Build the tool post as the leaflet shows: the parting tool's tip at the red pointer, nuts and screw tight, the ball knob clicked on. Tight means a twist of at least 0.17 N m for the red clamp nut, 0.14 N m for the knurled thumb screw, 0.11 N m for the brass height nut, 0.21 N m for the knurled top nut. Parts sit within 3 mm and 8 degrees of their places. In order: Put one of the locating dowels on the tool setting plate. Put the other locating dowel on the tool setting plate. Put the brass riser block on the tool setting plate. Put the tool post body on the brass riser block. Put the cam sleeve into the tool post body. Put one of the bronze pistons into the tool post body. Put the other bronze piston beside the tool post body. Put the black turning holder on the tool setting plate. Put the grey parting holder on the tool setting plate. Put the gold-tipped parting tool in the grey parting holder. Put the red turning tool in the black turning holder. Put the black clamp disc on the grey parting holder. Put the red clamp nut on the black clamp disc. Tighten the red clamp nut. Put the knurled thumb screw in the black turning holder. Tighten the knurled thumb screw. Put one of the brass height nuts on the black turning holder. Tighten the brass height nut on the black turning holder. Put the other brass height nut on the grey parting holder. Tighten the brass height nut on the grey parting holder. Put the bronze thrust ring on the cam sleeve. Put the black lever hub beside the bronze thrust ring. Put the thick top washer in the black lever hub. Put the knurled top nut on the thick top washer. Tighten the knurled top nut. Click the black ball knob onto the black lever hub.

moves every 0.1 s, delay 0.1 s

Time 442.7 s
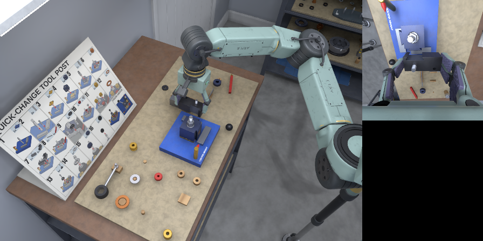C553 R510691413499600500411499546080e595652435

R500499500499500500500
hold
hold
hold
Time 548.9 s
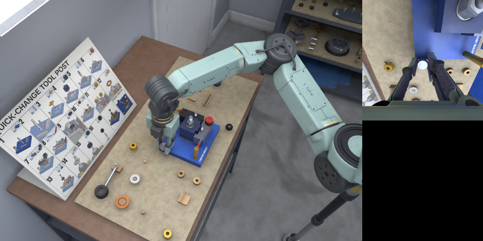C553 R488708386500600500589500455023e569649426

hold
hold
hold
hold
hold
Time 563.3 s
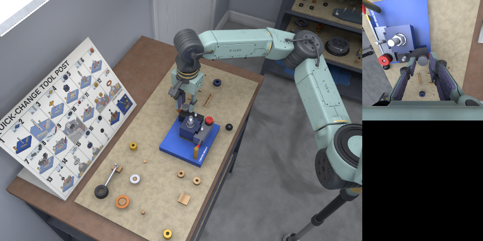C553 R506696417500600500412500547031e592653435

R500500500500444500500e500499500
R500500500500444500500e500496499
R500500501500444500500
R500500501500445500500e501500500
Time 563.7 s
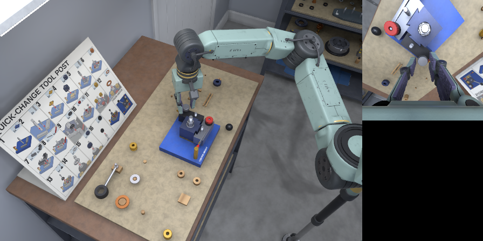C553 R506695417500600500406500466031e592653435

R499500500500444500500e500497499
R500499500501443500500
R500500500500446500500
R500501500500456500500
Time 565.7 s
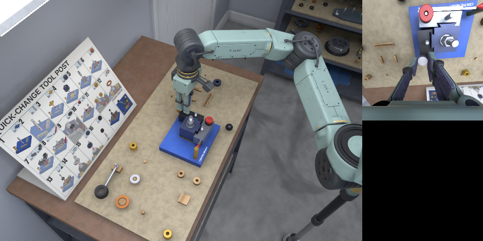C553 R506695417500600500440500420023e592655435

R500500499500556500500e504482495
R500500499500556500500
R500500499500556500500
R500500500500556500500
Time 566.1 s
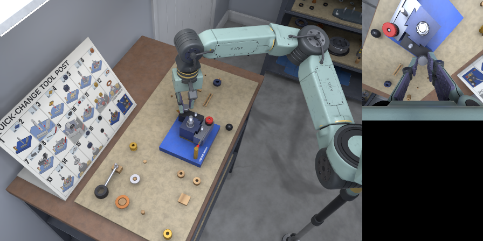C553 R506696417500600501400500491023e594648433

R500500500500556500500e500497499
R500500499500555500500
R500500499500557500500e498503501
R500500499500556500500
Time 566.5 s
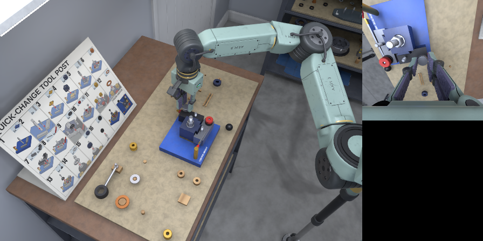C553 R506696417500600501428500569023e594644432

R499500500499555500500e500498499
R499500500500556500500e499503501
R499500500500556500500
R499500500500556500500e500502501
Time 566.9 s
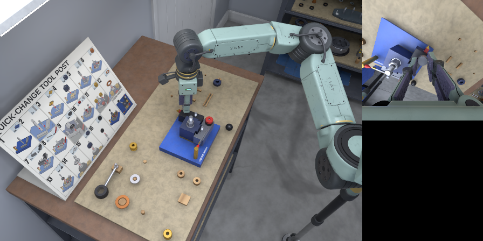C553 R505696417501600500504499600023e594644432

R499500500500555500500
R499500500500556500500e500503501
R500500500500556501500e501503501
R499500500500556500500e501501500
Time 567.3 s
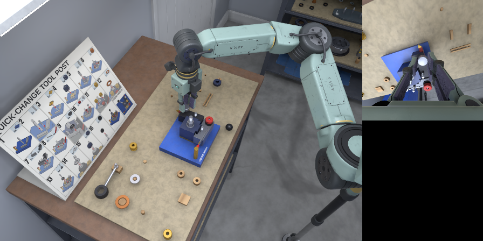C553 R505696417500600500577500564023e594644432

R499500500500555500500e500500500
R500500500500555500500e501498500
R500500500500556500500e501502501
R500500500500556500500
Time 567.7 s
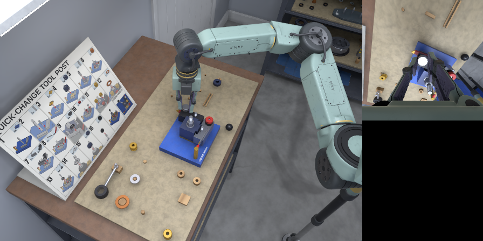C553 R505696417500600500599500485023e594644432

R500500500500553500500e502490496
R500500500500544500500
R500500500500531500510e500504502
R500500500500517500507
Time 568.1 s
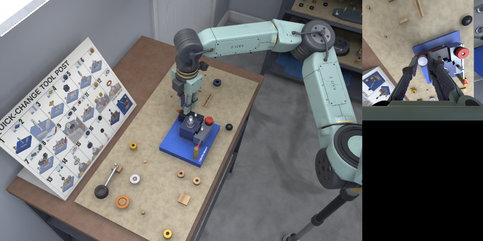C553 R505696417500600500565500424023e595641431

hold
hold
R500500500500500500500
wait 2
R500500500500477500500e498510504
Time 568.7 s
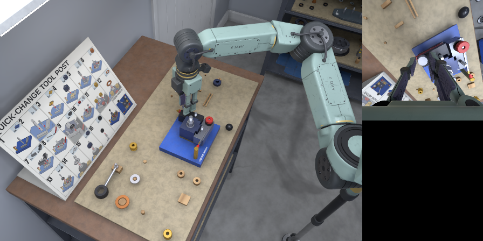C553 R505696417500600500557500418030e594643432

R500500500500453500500
R500500500500444500500
R500500500500445500500
R500500500500444500500
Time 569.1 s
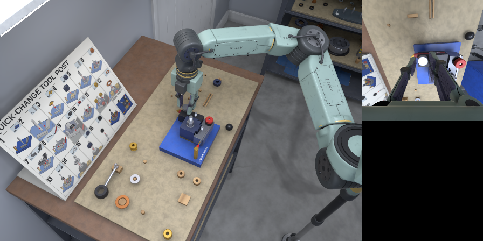C553 R505696417500600499592500460030e593648434

R500500499500444500500
R500500499500443500500
R500500499500444500500e499501500
R500501500500445500500
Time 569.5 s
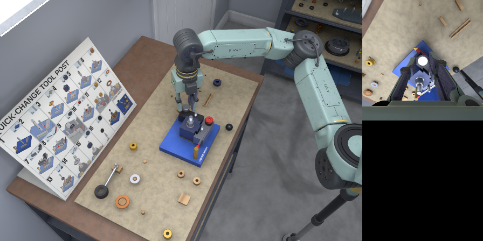C553 R505696417500600499590500543030e592654435

R500500500500445500500e501500500
R500500500500444500500e501497499
R500500501500445500500
R500500500500445500500e501499500
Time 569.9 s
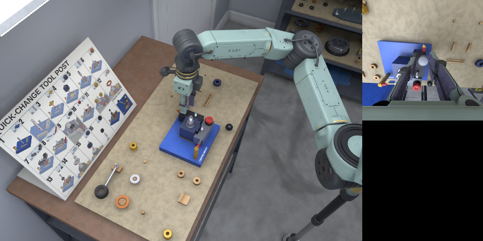C553 R505696417501600500529500596030e592653435

R500500500500445500500e502495499
R501500500500444500500
R500500500500444500500e501500500
R500500500500445500500e501498500
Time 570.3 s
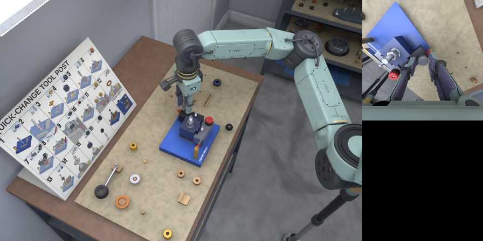C553 R506696417500600500447500585030e592654435

R501500500500444500500
R500500500500445500500e502499500
R499501500500445500500e501497499
R500499500500445500500
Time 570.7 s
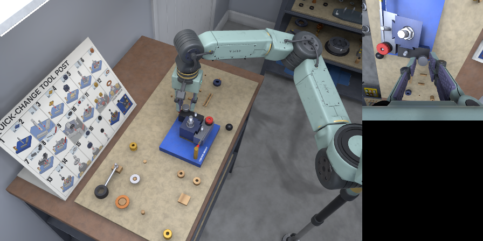C553 R506696417500600501401500517030e592654435

R500500501500444500500e501499500
R500501501500443500500
R500499500500445500500e499501500
R500500499500444499500e501496499
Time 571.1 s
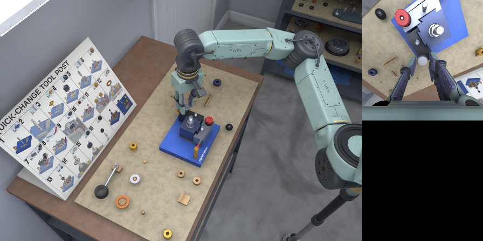C553 R506696417499600500421500438030e592654435

R500500500500446500500
R500500500500456500500
R499501500500468500485
R499500500500484500500
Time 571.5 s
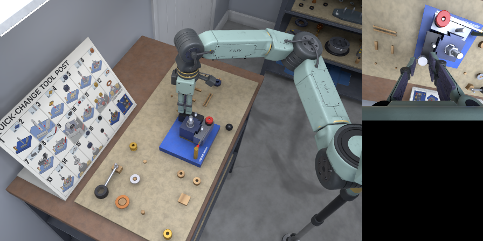C553 R506696417500600500487500401030e592656435

R500499500500495500500
hold
hold
hold
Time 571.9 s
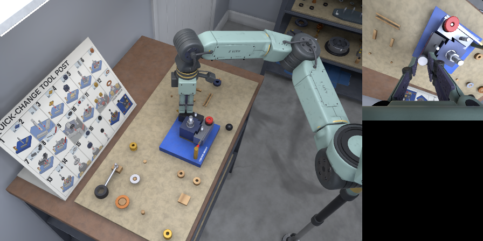C553 R505696417500600500502500400024e591657436

hold
hold
R501500500500504500500e502495499
R501500500500523500500
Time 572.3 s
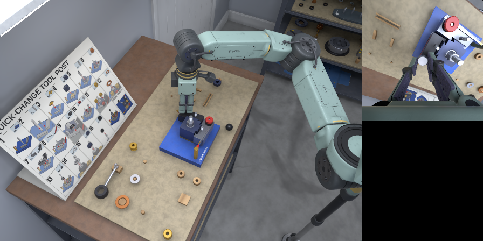C553 R505696417500600500502500400023e591657436

R501500500500544500500
R500500500500554500500
R500500500500556500500
R500500499500555499500
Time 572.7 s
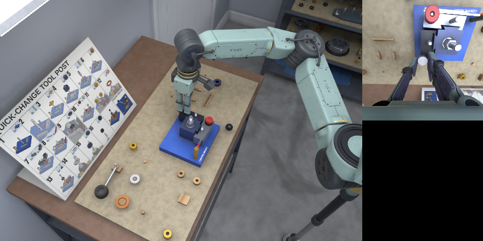C553 R506696417499600500449500414023e593652435

R500500499500555499500
R500500499500556500500
R500500499500557500500e502494498
R500500499500556500500
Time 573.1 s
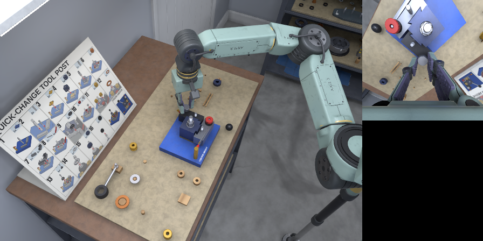C553 R506696417500600501402500481023e594645433

R500500499500556500500e500495498
R499500499500556500500e499502501
R499500499499556500500
R499500499499556500500e498503501
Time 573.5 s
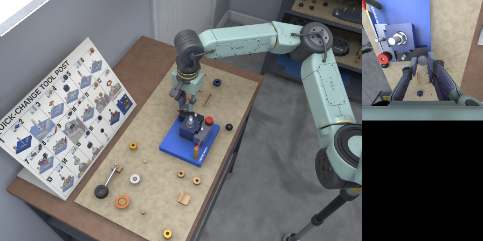C553 R506696417500600501428499569023e594643432

R499500499499555500500
R499500499499556500500e498504501
R499500499500556500500e498503501
R499500499500556500500e499501500
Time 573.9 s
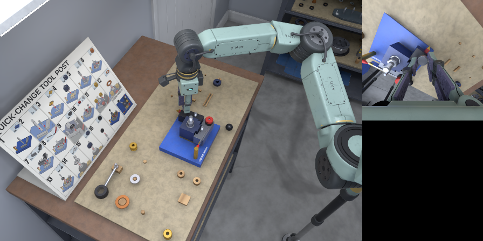C553 R506696417500600500493500600023e594644432

R499500500499556500500e499501500
R499500500499555500500e500498499
R499500500500556500500e499503501
R499500500500556501500
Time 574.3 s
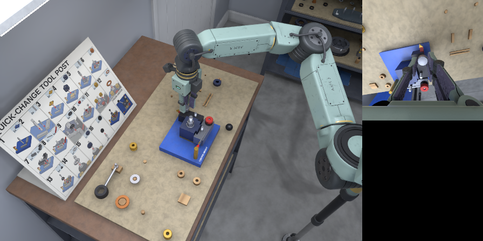C553 R505696417501600500570499572023e594644432

R499500500500556501500e501502501
R499500501500556500500e501502501
R500500501500557500500e501502501
R500500501500557501500e501501501
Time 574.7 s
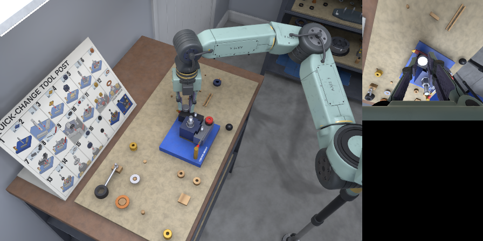C553 R505696417501600500600499497023e594645432

R500500501500553500500
R500500500500543500500
R500500500500532500510
R500500500500518500507
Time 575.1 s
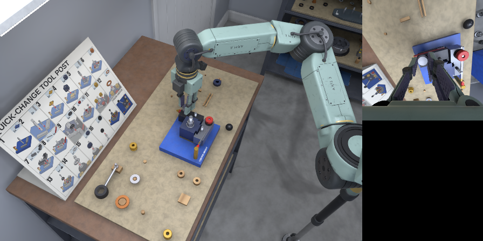C553 R505696417500600499569500428023e594642431

hold
hold
hold
hold
R500499500500476500500
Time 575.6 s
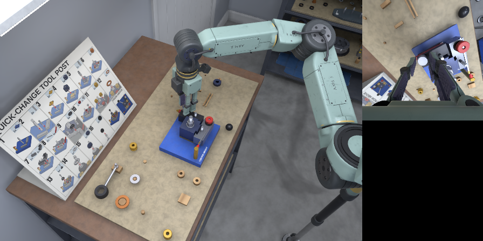C553 R505696417500600499557500418030e595641431

R500500500500453500500e497517507
R500500500500444500500
R500501500500444500500
R500500500500444500500
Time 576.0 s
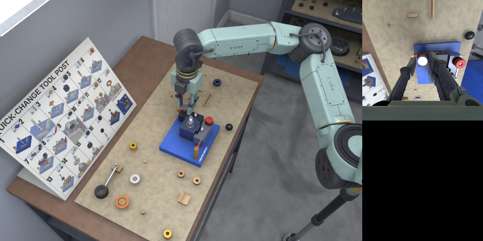C553 R505696417500600499592500460030e594646433

R500500500500445500500
R500500500500445500500
R500500499500444501500
R500500499500444500500e500504501
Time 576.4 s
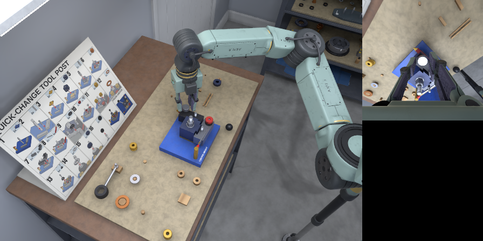C553 R505696417500600499586500552030e592654435

R500500500501445500500
R500500500500444500500e500504501
R500501500500444500500e502496499
R500500500500444500500
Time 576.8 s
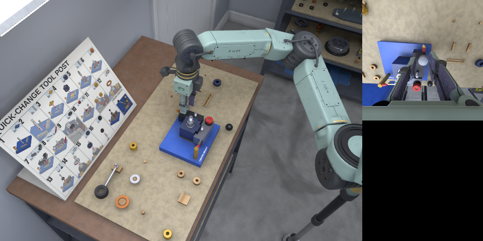C553 R505696417500600500529500596030e591654435

R501499500500444500500e500503501
R500500500500444500500e502495499
R500501500500445500500
R501500500500445500500e499501500
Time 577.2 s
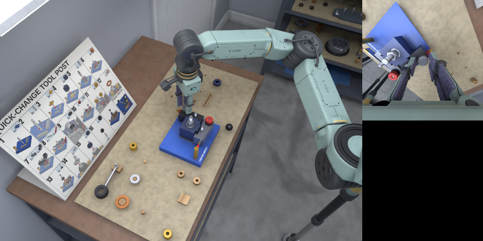C553 R505696417500600500447500585030e592653435

R500500501500444500500e501499500
R500500501500444500500
R500500500500445500500e500499500
R500500500500446500500e501495499
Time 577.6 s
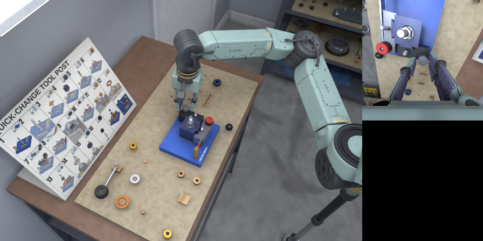C553 R506696417500600500401500517030e592654435

R500499500500444500500
R500500500500444500500e500501500
R500501500500445500500e501496499
R500500500500446500500
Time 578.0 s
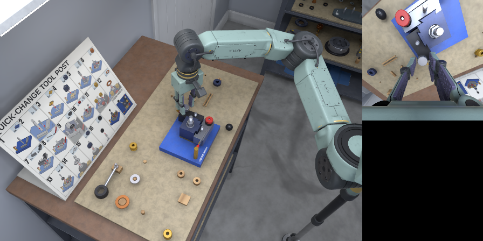C553 R505696417500600500422500437030e592654435

R500500500500446500500
R499501500500455500500
R499500500500468500485
R500499500500483500500
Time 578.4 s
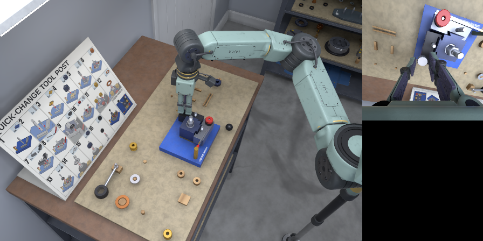C553 R505696417500600500487500401030e591657436

hold
hold
hold
hold
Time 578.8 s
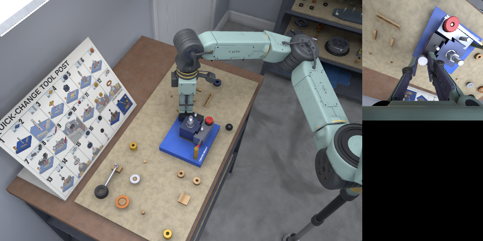C553 R505696417500600500502500400023e591658436

hold
R500500500500500500490
R500500500500504500500
R501500500500523500500
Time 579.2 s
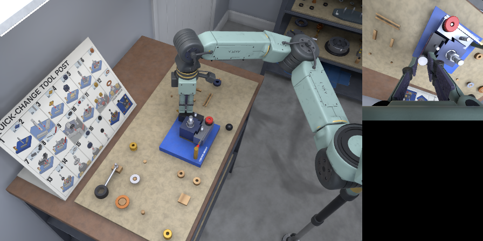C553 R505696417500600500501500400023e591658436

R501500500500544500500
R501500500500554500500
R500500500500555499500
R500500499500555499500
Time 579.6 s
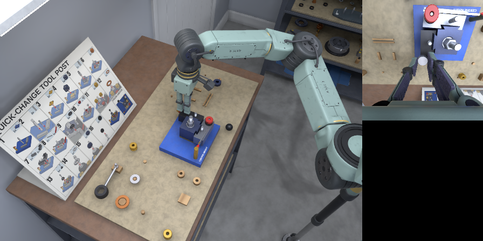C553 R505696417499600500448499414023e592654435

R500500499500557500500e504482495
R500500499500556500500
R500500499500555500500
R500500499500556500500e501490496
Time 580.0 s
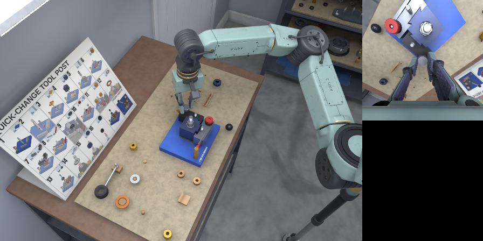C553 R506696417500600500402500481023e594647433

R500500499500556500500e499498499
R500500499500556500500
R499500499499557500500e498501500
R499500500499556500500
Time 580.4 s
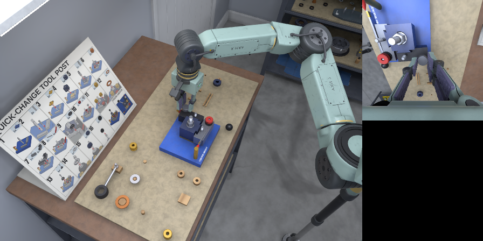C553 R506696417500600501421499561023e594644432

R499500500499556500500e498502500
R499500499500555500500e498503501
R499500499500556500500e499500500
R499500500499555500500e499502501
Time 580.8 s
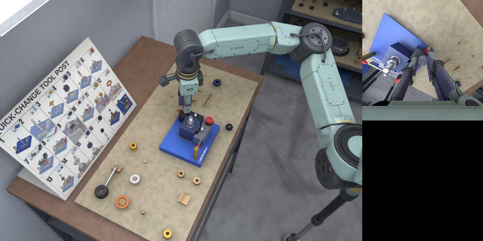C553 R506696417500600501493499600023e594644432

R499500500499556500500
R499500500499555500500e499503501
R499500500500555500500
R499500500500555500500e500503501
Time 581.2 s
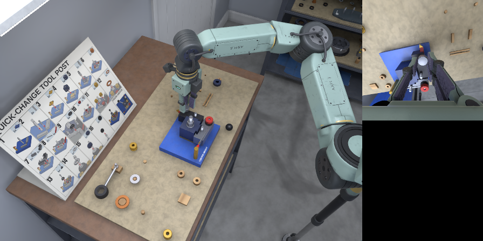C553 R505696417500600500570500572023e594644432

R500500500500555501500e501504502
R500500500499555501500e501502501
R500500500500556500500e501502501
R500500500500557500500
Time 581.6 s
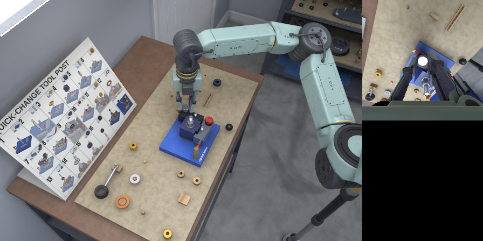C553 R505696417500600500600500497023e594645432

R500500500500554501500e503496499
R500500500500543501500e501503501
R500500500500531500510
R500500500500518500508
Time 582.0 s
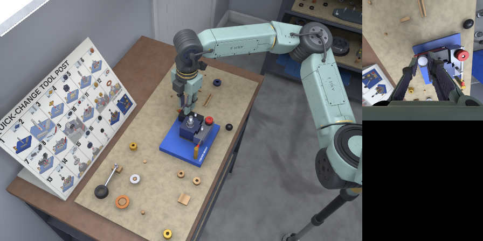C553 R505696417500600500569500428023e594644432

hold
hold
hold
hold
